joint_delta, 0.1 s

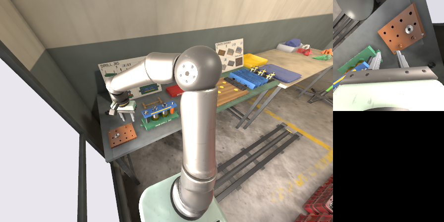R joints 21 21 52 108 -19 61 -117, 465 167 113, 0 0 -100, 41 91 0, 44. Torso joints 407. Base. Head -22 46. Camera 7 120 599, 64 -26 -72, -37 -93 0

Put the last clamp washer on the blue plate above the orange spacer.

R427533486495472482573500 B500500500 E500500
